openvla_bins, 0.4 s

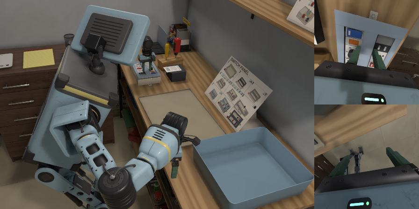R 56 235 1098, -4 81 59, 13 59 -80, 110. L -73 -247 1954, -4 80 59, -96 15 -26, 37. Base. Camera 1027, 4 -81 -59

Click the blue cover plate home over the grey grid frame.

128 128 128 128 128 128 255 124 115 132 128 128 128 0 128 128 128
